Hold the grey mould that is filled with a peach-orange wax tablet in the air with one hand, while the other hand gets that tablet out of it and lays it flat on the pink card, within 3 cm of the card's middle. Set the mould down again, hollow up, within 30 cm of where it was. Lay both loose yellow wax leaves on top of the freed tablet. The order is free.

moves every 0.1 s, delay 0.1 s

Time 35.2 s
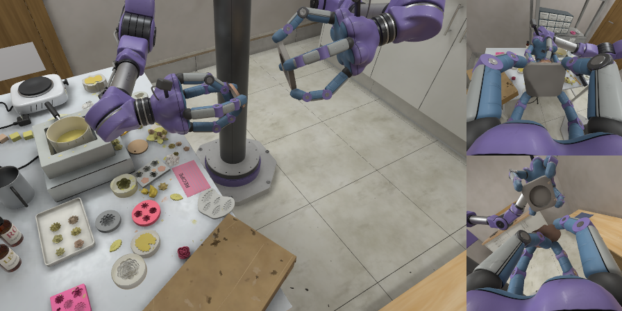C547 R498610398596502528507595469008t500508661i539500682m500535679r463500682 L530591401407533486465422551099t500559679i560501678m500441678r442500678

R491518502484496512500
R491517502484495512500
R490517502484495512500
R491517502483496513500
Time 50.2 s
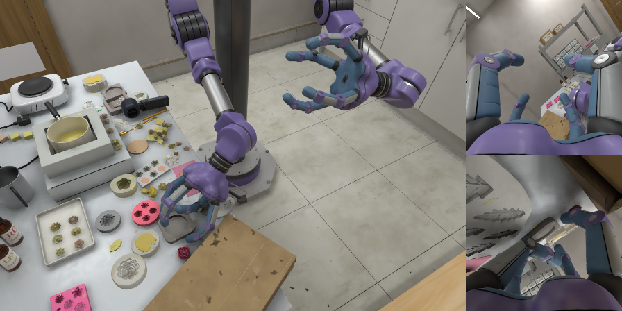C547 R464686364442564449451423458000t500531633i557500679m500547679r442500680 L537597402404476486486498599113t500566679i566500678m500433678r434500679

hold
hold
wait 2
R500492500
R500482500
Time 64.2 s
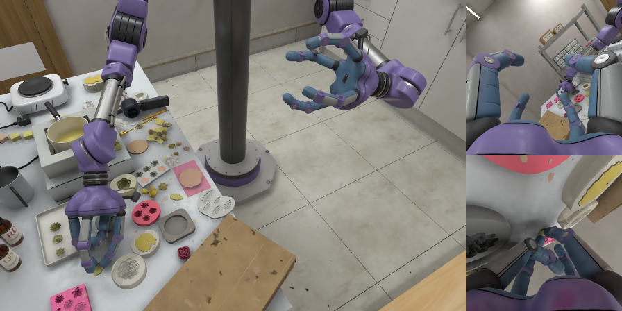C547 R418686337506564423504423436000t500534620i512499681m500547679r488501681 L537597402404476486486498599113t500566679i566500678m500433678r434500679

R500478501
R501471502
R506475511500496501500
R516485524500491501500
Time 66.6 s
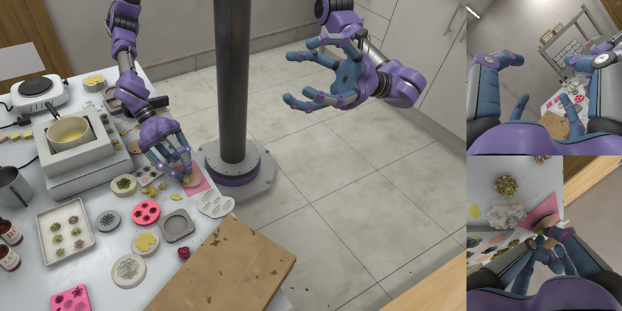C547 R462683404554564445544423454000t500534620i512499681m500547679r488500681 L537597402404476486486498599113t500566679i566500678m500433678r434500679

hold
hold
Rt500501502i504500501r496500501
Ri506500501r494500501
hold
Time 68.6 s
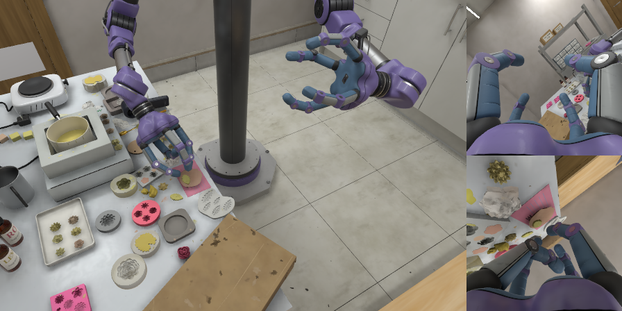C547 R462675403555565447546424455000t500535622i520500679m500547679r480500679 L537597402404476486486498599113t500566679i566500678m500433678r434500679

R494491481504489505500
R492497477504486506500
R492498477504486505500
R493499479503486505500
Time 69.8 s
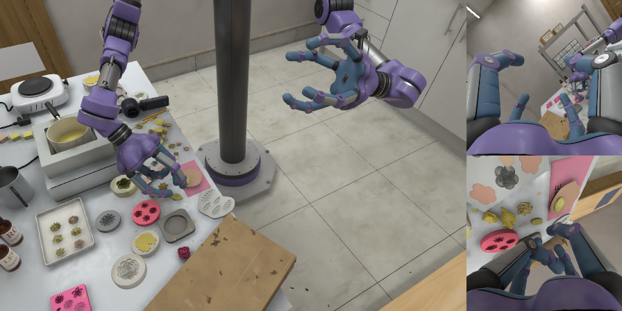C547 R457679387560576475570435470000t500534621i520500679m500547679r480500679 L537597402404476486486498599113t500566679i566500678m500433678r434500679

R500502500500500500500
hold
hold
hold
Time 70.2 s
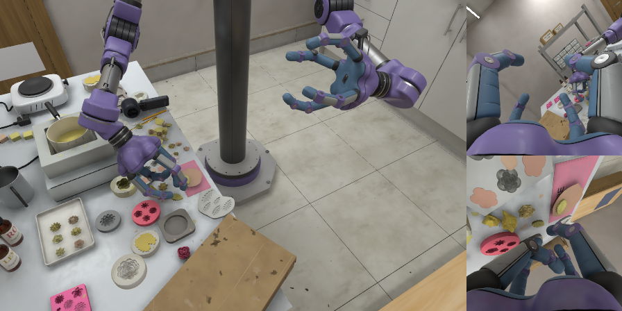C547 R457680387560576475570435470000t500534621i520500679m500547679r480500679 L537597402404476486486498599113t500566679i566500678m500433678r434500679

Rt500499499
hold
Rt500499500
Rt500500501
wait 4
Rt500500499
hold
hold
R500505500
R500509500t500500501
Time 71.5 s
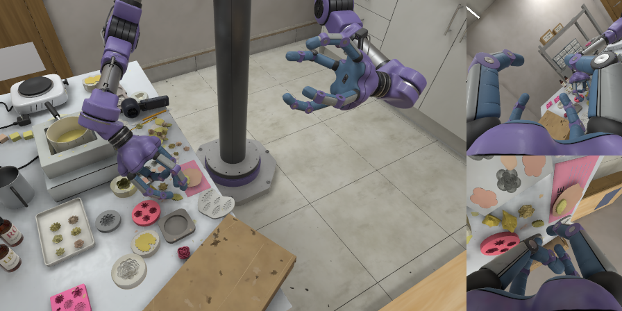C547 R457680387560576475570435470000t500534621i520500679m500547679r480500679 L537597402404476486486498599113t500566679i566500678m500433678r434500679

R500511500
R500510500
R500509500
R500507500
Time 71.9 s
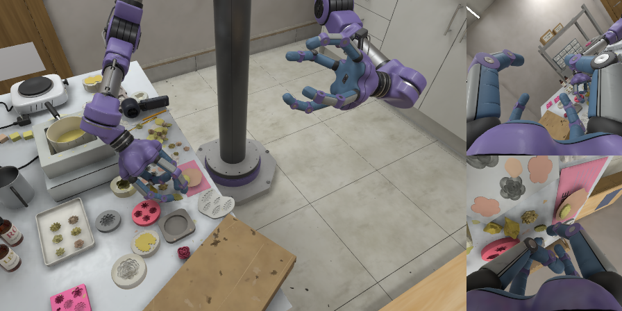C547 R457684387560576475570435470000t500534622i520500679m500547679r480500679 L537597402404476486486498599113t500566679i566500678m500433678r434500679

R500504500t500500499
hold
hold
hold
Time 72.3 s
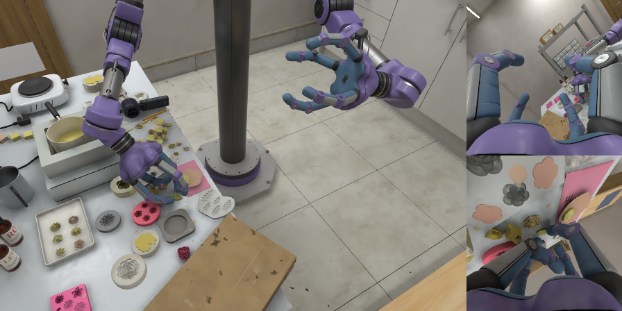C547 R457686387560576475570435470000t500534621i520500679m500547679r480500679 L537597402404476486486498599113t500566679i566500678m500433678r434500679

Rt500500501
Ri494500500r506500500
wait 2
Ri494500499r506500499
Rt500500499i494500499r505500499
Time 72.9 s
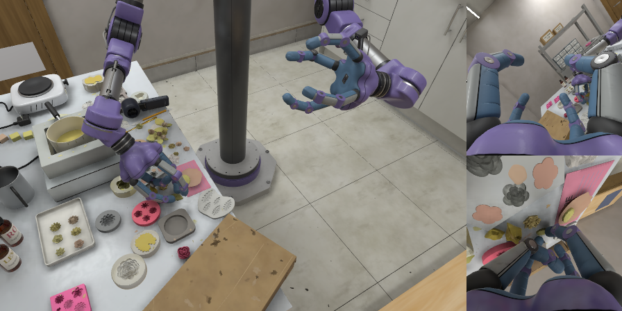C547 R457686387560576475570435470000t500534622i515500679m500547679r486500679 L537597402404476486486498599113t500566679i566500678m500433678r434500679

Rr504500500
Ri494501499r506501499
hold
Rt500500501i494501499r508501497
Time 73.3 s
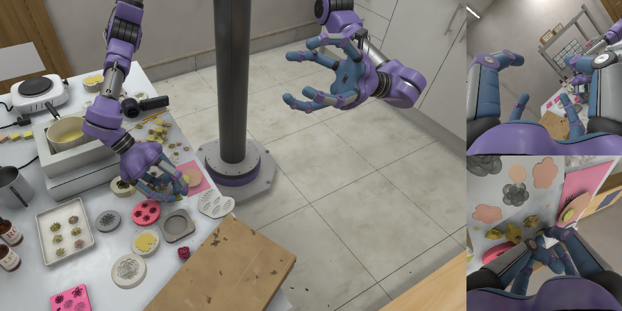C547 R457686387560576475570435470000t500534621i513500680m500547679r487500681 L537597402404476486486498599113t500566679i566500678m500433678r434500679

Ri491500497r510500495
Ri489499495
Ri492498495r507499496
hold
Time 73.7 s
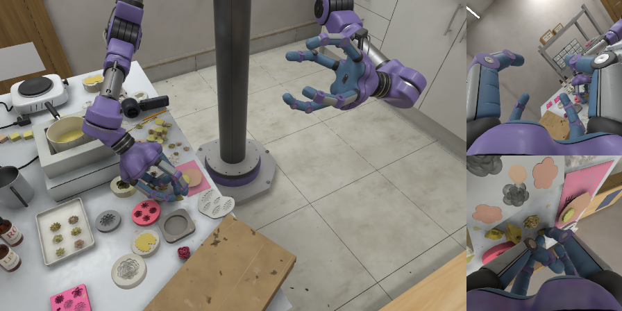C547 R457686387560576475570435470000t500534622i513501682m500547679r488500681 L537597402404476486486498599113t500566679i566500678m500433678r434500679

R500499500
R500492500
R500482500
R501472501500501500500
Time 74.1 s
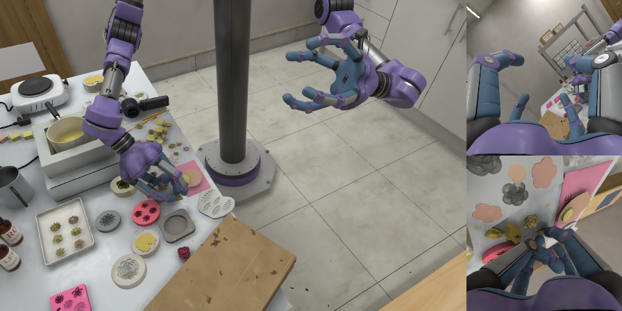C547 R457684387560576475570435470000t500534622i513500681m500547679r488499681 L537597402404476486486498599113t500566679i566500678m500433678r434500679

R502469503500504500500
R505478507500509501500
R508490512501515501500
R511496514501518500500
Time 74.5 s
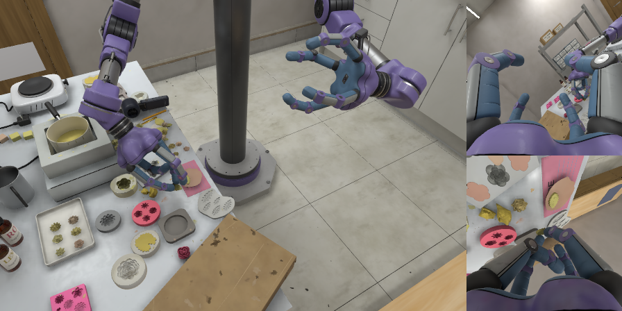C547 R458673389556577470568436464000t500534622i513500681m500547679r488499681 L537597402404476486486498599113t500566679i566500678m500433678r434500679

R512498515500519499500
R512500516500519499500
R512501516500519500500
R512500515500518500500
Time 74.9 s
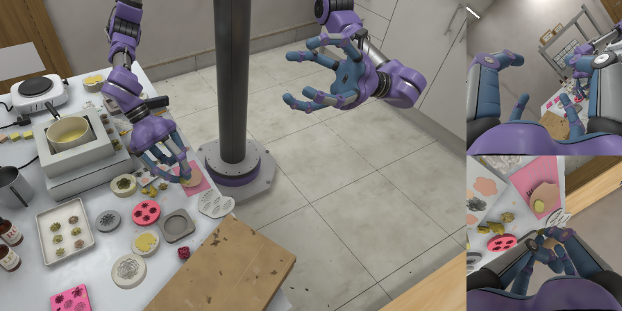C547 R462673395546577456555436446000t500534622i513500681m500547679r488499681 L537597402404476486486498599113t500566679i566500678m500433678r434500679

R513500515499519500500
R512500514499519500500
R511500514500519500500
R510500513500517500500
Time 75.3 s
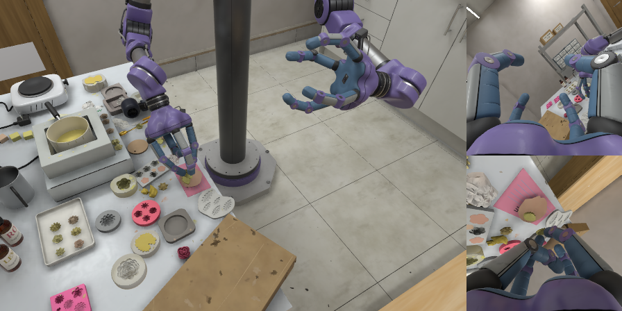C547 R467673401532577444538436433000t500534622i513500681m500547679r488499681 L537597402404476486486498599113t500566679i566500678m500433678r434500679

R509500512500516500500
R507503511500515500500
R506508509500513500500
R504516506500508500500
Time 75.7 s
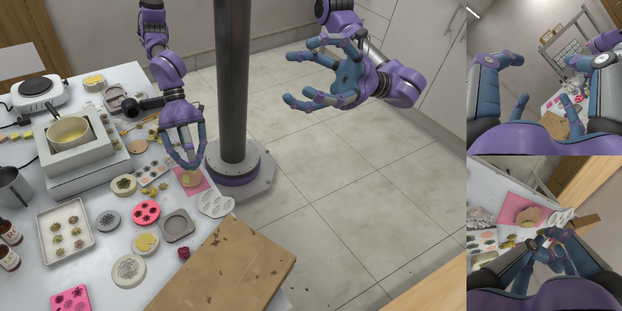C547 R470673406519577439521436426000t500534622i512500681m500547679r488499681 L537597402404476486486498599113t500566679i566500678m500433678r434500679

R502521502
R500521500
R500517501
R500509501
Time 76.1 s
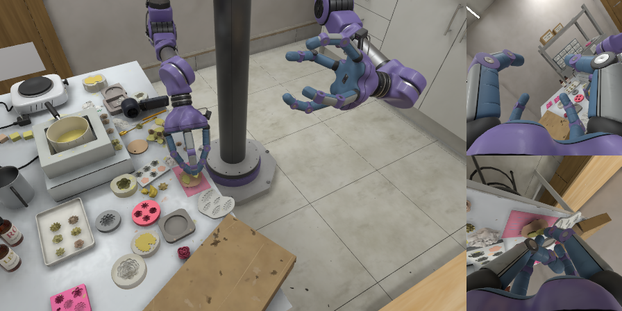C547 R470681406516577438518436426000t500534622i513500681m500547679r488499681 L537597402404476486486498599113t500566679i566500678m500433678r434500679

hold
hold
R500500500i506500501r494501501
Rt500500499
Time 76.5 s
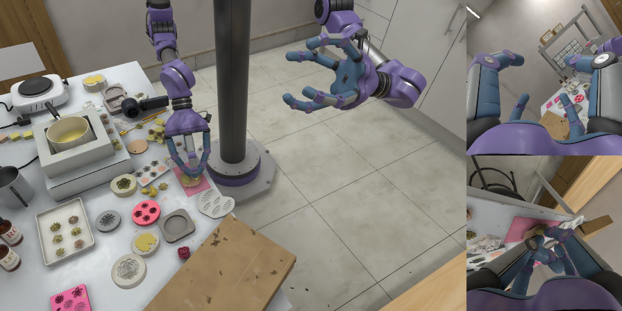C547 R470683407516577438518436426000t500534622i513500681m500547679r488499681 L537597402404476486486498599113t500566679i566500678m500433678r434500679

Rt500500498r494502501
Ri506500501r494500501
Ri506500500r495500500
Rt500500501i506500500r498499499
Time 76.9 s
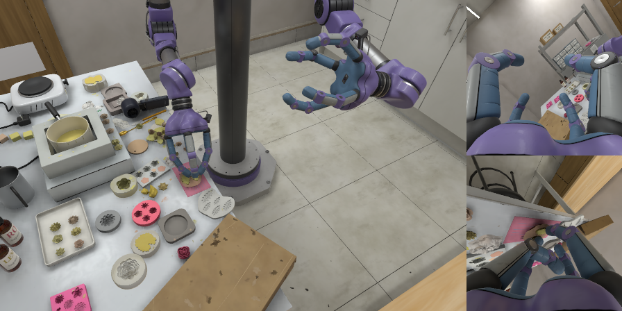C547 R470683407516577438518436426000t500534620i519500682m500547679r481501682 L537597402404476486486498599113t500566679i566500678m500433678r434500679

Rt500500502i503500499r501499498
Rr503500498
Ri500500498
Ri499500498
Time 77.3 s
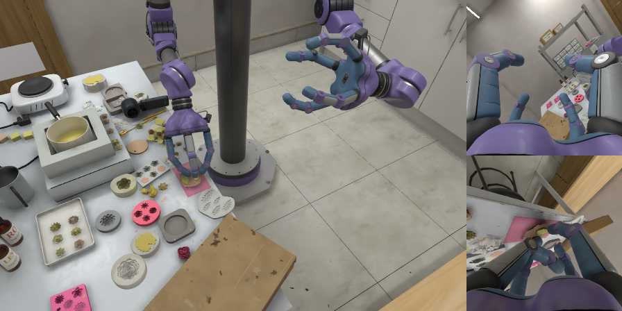C547 R470683407516577438518436426000t500534622i522500679m500547679r482500679 L537597402404476486486498599113t500566679i566500678m500433678r434500679

hold
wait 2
R500492500
R500484500
R500476500
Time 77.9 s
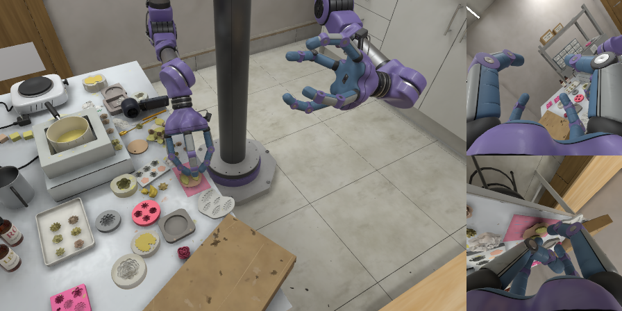C547 R470679407516576438518436426000t500534622i522500679m500547679r482500679 L537597402404476486486498599113t500566679i566500678m500433678r434500679

R500472502
R499466506
R498463510
R497463513
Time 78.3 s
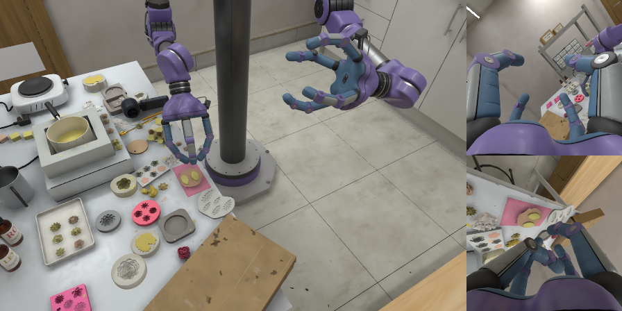C547 R470666409516576438518435426000t500534622i522500679m500547679r482500679 L537597402404476486486498599113t500566679i566500678m500433678r434500679

R497465514
R497469514
R497474512t500500499
R497478511
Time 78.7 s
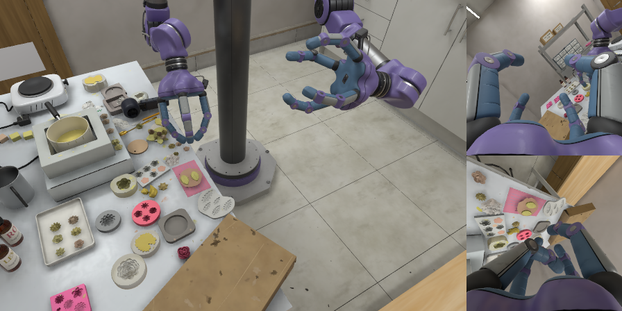C547 R468652415516576437518435426000t500534622i522500679m500547679r482500679 L537597402404476486486498599113t500566679i566500678m500433678r434500679

R498481510t500500501
R498485508t500500501
R499489506
R499494503
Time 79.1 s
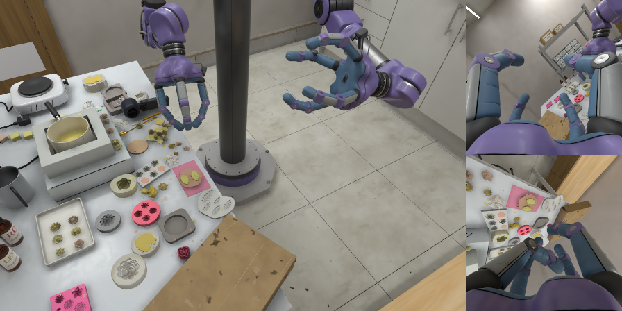C547 R468646418516576438518436426000t500534622i522500679m500547679r482500679 L537597402404476486486498599113t500566679i566500678m500433678r434500679

R500498501
Rt500500499
hold
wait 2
Rt500500501
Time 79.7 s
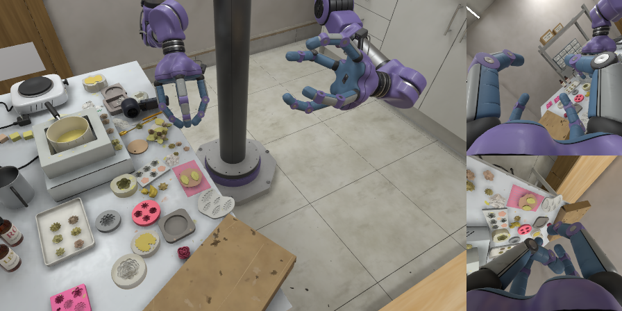C547 R468645419516577438518436426000t500534622i522500679m500547679r482500679 L537597402404476486486498599113t500566679i566500678m500433678r434500679

hold
hold
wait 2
Rt500500499
hold
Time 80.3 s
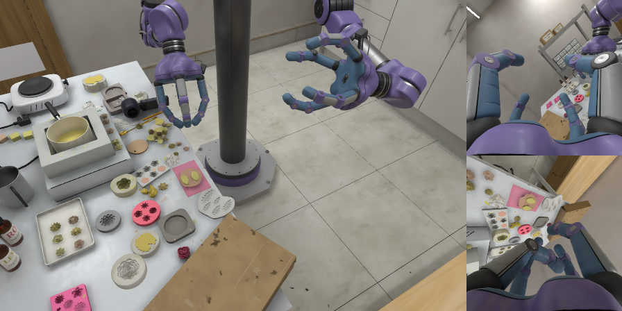C547 R468645419516577438518436426000t500534622i522500679m500547679r482500679 L537597402404476486486498599113t500566679i566500678m500433678r434500679

hold
hold
hold
hold
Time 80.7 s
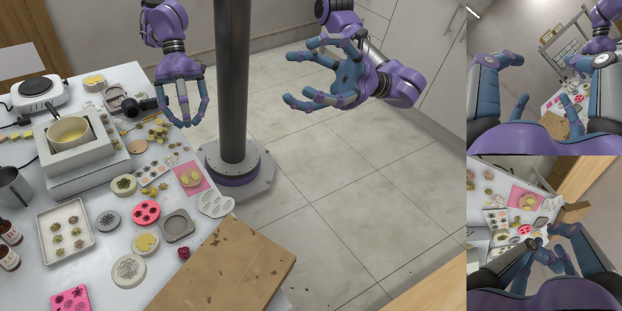C547 R468645419516577438518436426000t500534621i522500679m500547679r482500679 L537597402404476486486498599113t500566679i566500678m500433678r434500679

hold
hold
hold
hold
Rt500500499
hold
Rt500500501
hold
hold
hold
hold
hold
Rt500500499
hold
hold
hold
Rt500500501
hold
hold
hold
hold
Rt500500499
hold
hold
hold
Rt500500501
hold
hold
hold
hold
Rt500500499
hold
hold
hold
Rt500500501
hold
hold
hold
hold
Rt500500499
hold
hold
hold
hold
hold
hold
hold
hold
hold
Rt500500499
hold
Rt500500501
hold
hold
hold
hold
hold
Rt500500499
hold
hold
hold
Rt500500501
hold
hold
hold
hold
Rt500500499
hold
hold
hold
Rt500500501
hold
hold
hold
hold
Rt500500499
hold
hold
hold
Rt500500501
hold
hold
hold
hold
Rt500500499
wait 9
Rt500500499
hold
Rt500500501
hold
hold
hold
hold
hold
Rt500500499
hold
hold
hold
Rt500500501
hold
hold
hold
hold
Rt500500499
hold
hold
hold
Rt500500501
hold
hold
hold
hold
Rt500500499
hold
hold
hold
Rt500500501
hold
hold
hold
hold
Rt500500499
done
